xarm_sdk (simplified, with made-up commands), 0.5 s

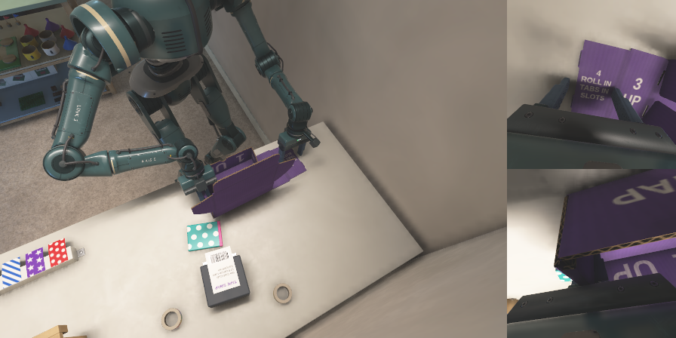R 409 -257 25, 47 -16 -87, 33 94 1, 9. L 504 88 18, 14 -15 -98, -32 -94 10, 78. Base. Camera 736 -440 915, -29 38 -88, 74 67 4
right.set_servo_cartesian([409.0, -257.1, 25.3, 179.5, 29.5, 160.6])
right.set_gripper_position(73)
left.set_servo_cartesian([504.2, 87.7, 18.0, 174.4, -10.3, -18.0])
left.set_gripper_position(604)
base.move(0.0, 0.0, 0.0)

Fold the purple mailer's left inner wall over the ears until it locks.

right.set_servo_cartesian([406.6, -257.7, 16.7, 179.9, 30.9, 160.9])
right.set_gripper_position(55)
left.set_servo_cartesian([507.5, 67.3, 15.8, 173.7, -10.0, -18.1])
left.set_gripper_position(612)
base.move(0.0, 0.2, 0.0)
